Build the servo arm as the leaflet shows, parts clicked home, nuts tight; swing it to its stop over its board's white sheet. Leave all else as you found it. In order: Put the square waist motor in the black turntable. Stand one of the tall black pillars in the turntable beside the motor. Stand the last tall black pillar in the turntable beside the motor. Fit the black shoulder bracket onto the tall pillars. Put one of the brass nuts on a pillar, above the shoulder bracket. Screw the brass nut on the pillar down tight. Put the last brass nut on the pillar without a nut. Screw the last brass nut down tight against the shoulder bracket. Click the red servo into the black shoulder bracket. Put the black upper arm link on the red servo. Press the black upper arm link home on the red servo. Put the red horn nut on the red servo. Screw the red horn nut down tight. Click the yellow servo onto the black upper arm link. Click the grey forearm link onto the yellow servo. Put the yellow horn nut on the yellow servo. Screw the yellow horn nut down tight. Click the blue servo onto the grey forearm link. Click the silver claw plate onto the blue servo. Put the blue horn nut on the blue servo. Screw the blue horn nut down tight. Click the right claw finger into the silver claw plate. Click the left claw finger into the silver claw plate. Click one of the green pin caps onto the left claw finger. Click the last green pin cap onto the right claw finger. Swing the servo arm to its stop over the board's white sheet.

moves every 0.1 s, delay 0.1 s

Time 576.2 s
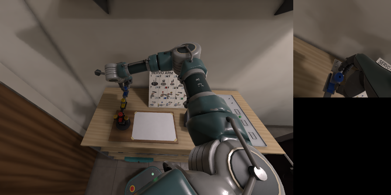C550 R461621374501600500514500599032t515523624i524571625m506569625r490541560l478541554e535552338 E471550

R500499498500448501500i500498500r500499505l500499502
R500498499500449500500r500500502l500500502
R500498500500455501500r500500502
R500499500500461501500
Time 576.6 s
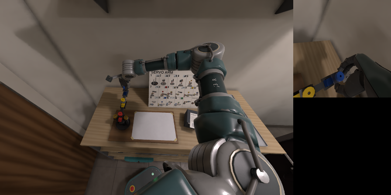C550 R461620374501600500441500581031t515524624i524570626m506569625r490540565l478540558e552550336 E471550

R500499500500464501500e508501498
R499498500500466501500m501500500l501499501
R499498500500467501500
R500500499500466500500
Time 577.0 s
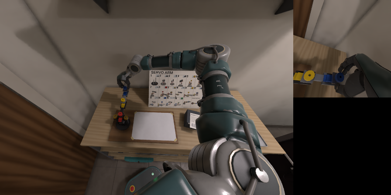C550 R461620374500600500406500533031t515524624i524569625m506569625r490540566l479539560e557553335 E471550

R500501499500464500500
R499501498500459500500e480533505
R499501498500454500500
R499502498500450500500
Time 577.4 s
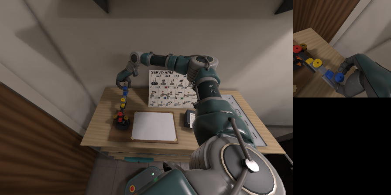C550 R461620374501600500402501482031t515524624i524569625m507569625r490540566l479539560e553562336 E471550

R499500498500455501500
R499499497500474500500
R500499498500491499500
hold
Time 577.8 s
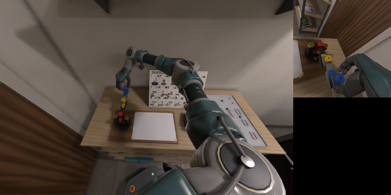C550 R462621373499600499423499436031t515524624i524569625m507569625r490540566l479539560e538567338 E471550

hold
hold
hold
R499500499
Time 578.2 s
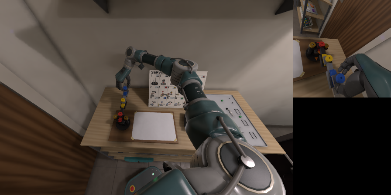C550 R461621374500600499424499436031t515524624i524569625m507569625r490540566l479539560e537567338 E471550

R500500499501500500500
hold
hold
hold
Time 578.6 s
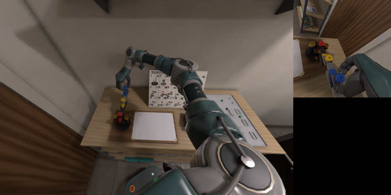C550 R461621374500600500424500436031t515524624i524569625m507569625r490540566l479539560e537567338 E471550

Rt500504500i500496500m500496500
Rt500505500i500495500m500491500
Rt500505500i500495500m500495500
Rt500505500i500494500m499500500
Rt500500499i500495500
Rt500505498i499498499m500495498r500500499l500500499
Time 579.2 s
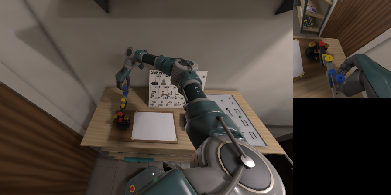C550 R461621374500600500424500436022t515528625i524564626m507566626r490540566l479539560e537567338 E471550

Rt501509497i499497498m500492497r500500497l500500498
Rt501509498m500494498l501500497
R499499499500507500500t501509498i499496499m500494499r500500497e505496500
R499499499500526500500t501509498r500500497l501501497
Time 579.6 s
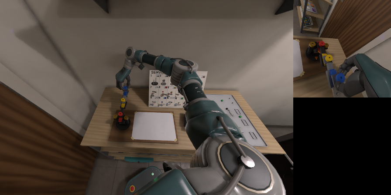C550 R461621374500600500423500437020t515529624i524563625m506565625r490540564l479539557e537567338 E471550

R500499499500543500500m500494498r500500497
R500499499500548500500t500511497i499495498m499493497r500500497l500500498
R500499499501546500500t500512497i499494498r500500497l500500498e531486494
R499499499501541501500t500513497m500492497l500500498
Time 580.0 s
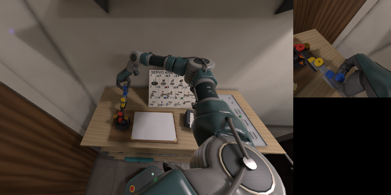C550 R461621374501600500400501492019t516530624i524563625m506565625r490540560l479540555e551564336 E471550

R499499499501537501500r500501497l500501498e514482497
R500499499500535500500l500501498
R500499498500535500500
R500500498500536500500m499492497r499501499l500501499
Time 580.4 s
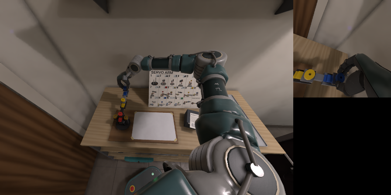C550 R461621374500600500411500546019t515530624i524563625m507565625r491541557l479540552e558557335 E471550

R500500498500538500500
R499500499500542500500
R499500499501548500500t501511497r500501499l500501499
R499500499501552500500t501512496
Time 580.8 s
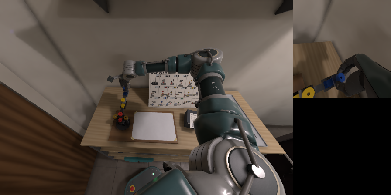C550 R461621374500600500454500589019t515530624i524563625m506565625r490542557l478541551e554555336 E471550

R499499499500553500500r500501499e455503507
R499499499500553499500
R499500498500553499500e451505502
R499499498500553500500
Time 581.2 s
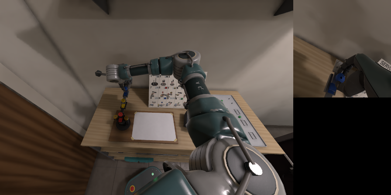C550 R461622374500600500531500595019t515530624i524562625m506564625r490543556l478542551e537558338 E471550

R499499498500553500500
R500500498499553499500e451497494
R500500498499553499500
R499499497500539500500
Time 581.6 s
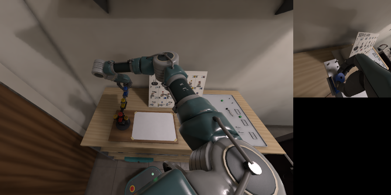C550 R461621374500600500589500545019t515530624i524562625m506564625r490543556l478542551e518559337 E471550

R500500498500517500500
R500499498
R500499497500500500500
Rt500508498i499497499m500494498r500501500e491479497
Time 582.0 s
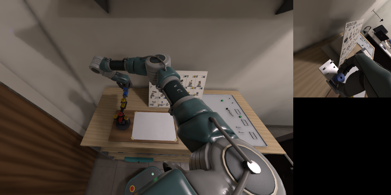C550 R461621374500600500598500521019t515530624i524563625m506564625r490543556l478542551e510560335 E471550

Rt500509498i499496499
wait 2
R500499498500499500500t500504499i500498499m500497499
R500499498500498500500t500499500i500500499m499500500
R501498498500493500500i500501500m500501500e503489501
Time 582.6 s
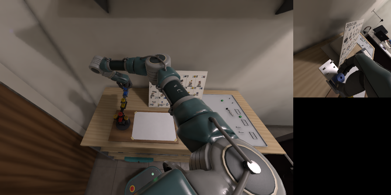C550 R461621374500600500598500521020t516529624i524563625m506565625r490543556l478542551e510560335 E471550

R501497498500485500500t500498500i500502500m500502500
R500497498500473500500t500498500i500502501m500503500
R500498498500460500500t500497500i500503500m500503500e525477504
R501498499500453500500
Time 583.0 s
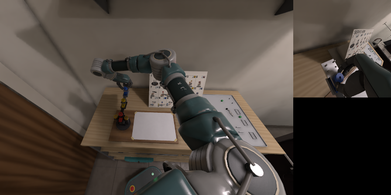C550 R461621374500600500586500550025t516527624i524566625m506567626r490543556l478542551e515556336 E471550

R501499498499451500500i500503500m500502500r500499502l500499501
R500500498499451500500t499499500m501501500r500498506l501498505
R500499499500451501500r500499504l500498504
R500499499500451501500r500498506l501498506
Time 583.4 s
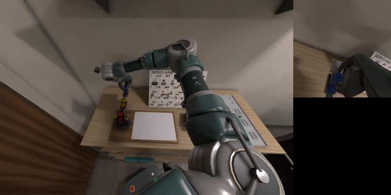C550 R462620374501600500530500596029t515525624i524569625m506569626r490542559l478540553e530549338 E471550

R500499498500451501500r500499505e542499496
R500499498500451501500l501499504
R500499499500452501500
R500499500500456501500r500500501
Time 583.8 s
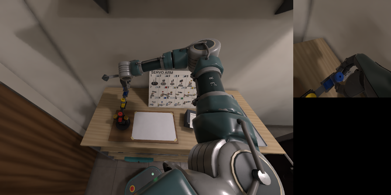C550 R462620374501600500457500590030t515525624i524569625m507569626r490541565l479539558e549548337 E471550

R500499501500462501500e516502496
R499499500500466501500
R499499500500468501500
R500499500500468500500
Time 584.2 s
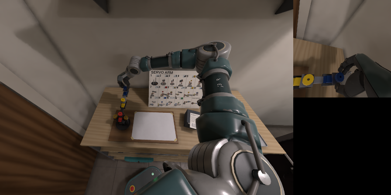C550 R461620374501600500412500547030t515525624i524569625m507569626r490540566l479539559e557550335 E471550

R500500500500467500500
R499501499500464500500
R499501498500459500500
R499501498500455500500
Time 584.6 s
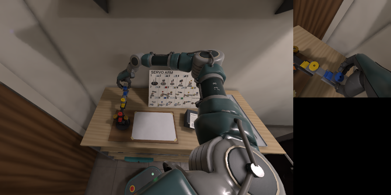C550 R461620374501600500400501503030t515525624i524569625m507569626r490540566l479539559e555556335 E471550

R499501499500453500500
R499501499499453500500
R499500498499469500500
R499499497500488500500
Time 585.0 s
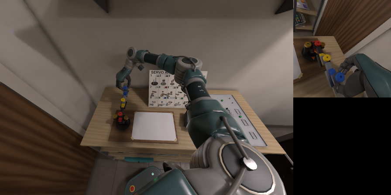C550 R461621374499600499420499440030t515525624i524569625m507569626r490540566l479539559e540564338 E471550

hold
hold
R500500499
hold
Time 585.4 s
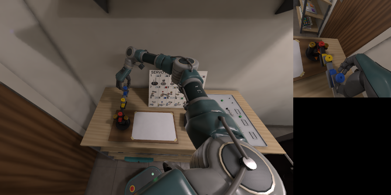C550 R461621374500600500423499436030t515525624i524569625m507569626r490540566l479539559e537565338 E471550

Rt500504500i500495500m500494500
Rt500510500
Ri500495500m500494500
Rt500499500i500494500m500499500
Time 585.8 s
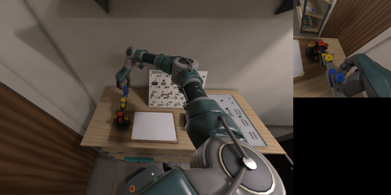C550 R461621374500600500423500436022t515529625i524565626m507565626r490540566l479539559e537565338 E471550

Rt501502499i499498499m500497498
Rt501508498i499496499m500494498r500500499l500501499
Rt501515496i499495498m499493497r500500497l500500497
Rt501512497i499496499m499495498l501500497
R500499499500510500500i499495499r500500497l501500497
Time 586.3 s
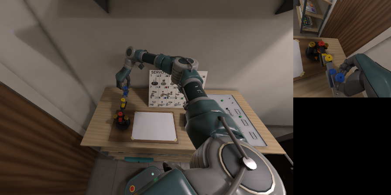C550 R461621374500600500423500436020t515529624i524564625m507564625r490541565l479539558e537565338 E471550

R500500499501530500500m500494498r500500497l501501498e530496498
R500500498501544500500l500500498
R500500498501547500500t501512497i499494498r500500497l500500498
R500500499500544500500t501514496i499493497m500493497l500500498e527483495
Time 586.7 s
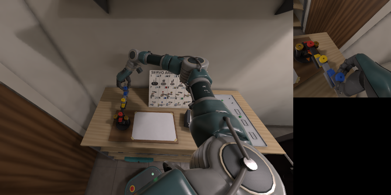C550 R462621374501600500405501470020t515530624i524564626m506564625r490540561l479540555e548563337 E471550

R500500499501539501500m500492497r500501497l500501498
R500500499501535500500l500501498
R500499498500533500500i499493498
R500500498500533500500r499501498l500501499
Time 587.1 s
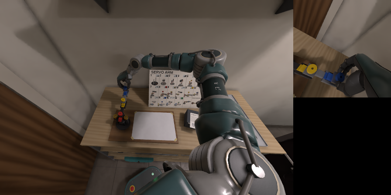C550 R461621375501600501404501529019t515530624i524564625m506564625r490541558l479540552e557555335 E471550

R500500498500534500500
R499500498500536500500
R499500498500540500500
R499500499501546500500
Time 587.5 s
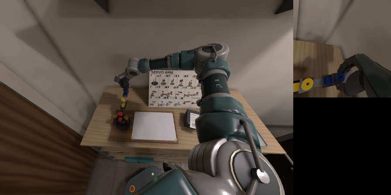C550 R461621374501600500431500572019t515530624i524564625m506564625r490542556l478541551e555550335 E471550

R499500499501551500500
R499499499501553500500e458504507
R499499499500553500500
R499500499500554500500e451504502
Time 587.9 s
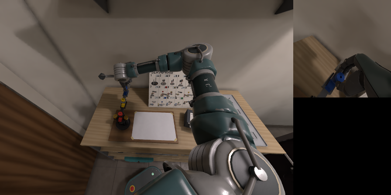C550 R461622374500600501498499600019t515530624i524564625m506564625r490542556l478541551e542553338 E471550

R499500499500554499500
R499499499500554499500
R500499499500554500500e456512495
R500500499499554500500
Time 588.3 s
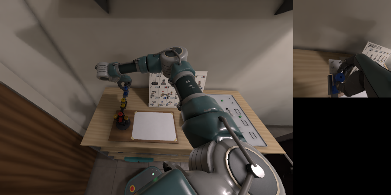C550 R461621374500600501570500571019t514530624i524563625m506563625r490542556l478541551e523556338 E471550

R500500499499542500500
R500500498500520500500
R500499498
Rt503515496m500493498r500501499l500501500e491481497
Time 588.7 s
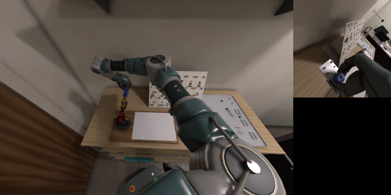C550 R462622374500600500598500521019t514530624i524563625m506564625r490542556l478541551e511561335 E471550

Re491481497
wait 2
R501499499t501508498i499497499m500496499
R501498499500497500500t499500500i500499500m500499500
R501497499500490500500t500499500i500501500m500501500e504488502
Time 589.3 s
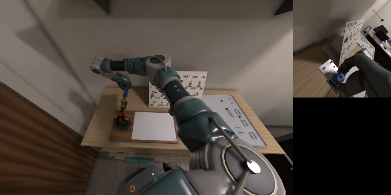C550 R462622374500600500598500522020t514529624i524564625m507564626r490543556l478542551e511561335 E471550

R501497498500481500500t500499500i500502500m500502500
R500497498500468500500t500499500i500503500m500503500
R500498498500456500500t500498500i500503500m500503500e531485505
R501499498500451500500t500497500m500503500
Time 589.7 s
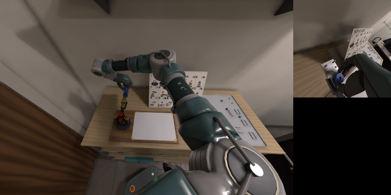C550 R462621374500600500587500549024t514527625i524565625m507566626r490543556l478542551e517556337 E471550

R500499498500451500500
R499499498500451500500
R499499498500451500500i500501500m500501499r500499502l500500502
R500499498500451500500t501500500r500498506l501498505
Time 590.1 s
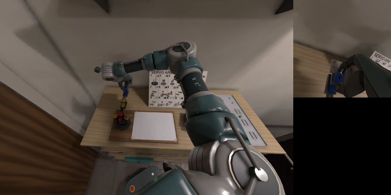C550 R462620374500600500531500595029t514524625i524567625m507568626r490543556l478542551e533550338 E471550

R500500498499451501500r500499505l501497505e543500495
R500500499499451501500i500501500r500499503l501498505
R500499499500453501500r500498503l500500503
R500500499500457501500r500498503l500500502
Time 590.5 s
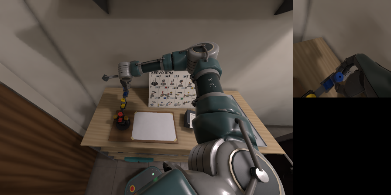C550 R462621374501600500450501587030t515524625i524569625m507569625r490541561l479539557e554551336 E471550

R500499500500461501500r500499503l500500502
R499499501500465501500
R499499500500468501500r500501501
R500500500499468500500r500501501
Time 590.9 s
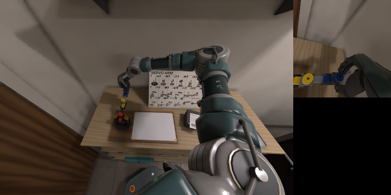C550 R462621374501600501414500551030t515524625i524569625m507569625r490539564l478539559e557552335 E471550

R500500500499466500500r500501501
R499501499500461500500e485527504
R498501498500456501500r500500501
R499501498500453501500
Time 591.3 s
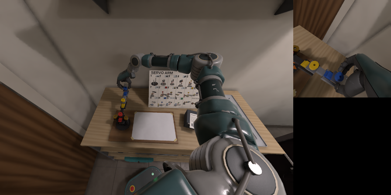C550 R462621375501600500400501501030t515524625i524569625m507569625r490540565l478539559e554560336 E471550

R499501499500452500500
R499501498500462500500
R499500497500481500500
hold
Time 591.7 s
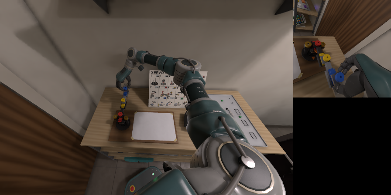C550 R461622374499600500420499440030t515524625i524569625m507569625r490540566l478539559e539567338 E471550

hold
hold
hold
Rt500504500i499498501m499498501
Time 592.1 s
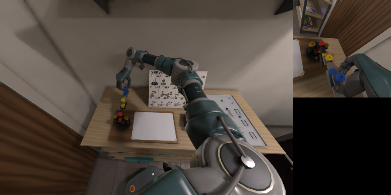C550 R462622374499600500423499436030t515524625i524569625m507569625r490540566l478539559e537567338 E471550

Rt500506500i499493501m499492501
Ri500490500m500490500
Rt500505500i500493500m500494500
Rt500503499i500498499m500498498
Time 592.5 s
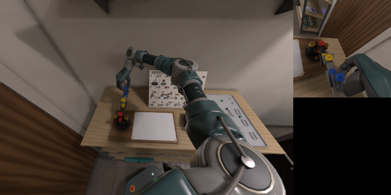C550 R462622374500600500423499436021t515528625i524564626m506565626r490540566l478539559e537567338 E471550

Rt501509497i499497498m500496497r500500499l501500499
Rt501514496i499494498m500493497r500500497l501500497
Rt501515496i499492498m500491497
R500499499500503500500r500500497
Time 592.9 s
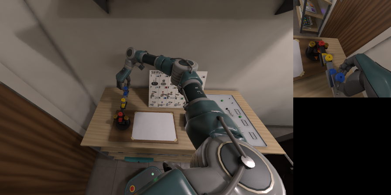C550 R462622374500600500423499436019t515530624i524563626m507565626r490540564l479540558e537567338 E471550

R500499499501521499500t501513496r500500497l501500498
R500499499501541499500l501501498e540493496
R501499498501548500500r500500497l500501498
R500499498501547501500r500500497l500500498
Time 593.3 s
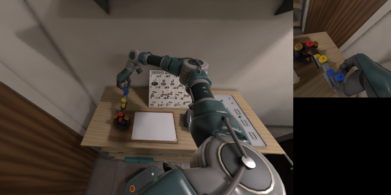C550 R462622374501600500404501472019t515530624i525563626m507564626r490540561l479540555e546566337 E471550

R500499499501542501500e524483495
R500499499500537501500t502513496r500501497l500501498
R500499498500535500500
R500499498500534500500
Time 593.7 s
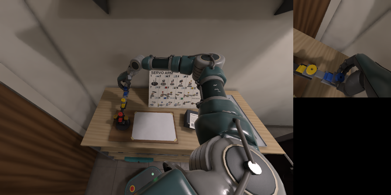C550 R462622375501600500405501532019t515530624i525563626m507564626r490540558l479541553e557559335 E471550

R499499498500535500500r500501499l500501499
R499499498501537500500
R499499498501541500500
R499499498500546500500r499502499
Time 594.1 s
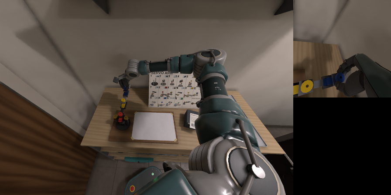C550 R462622375500600500435500576019t515530624i525562626m507564626r490541557l478542551e557555335 E471550

R499499499500550500500
R498499499501552499500
R498499498500553499500e454504506
R499499499500554500500
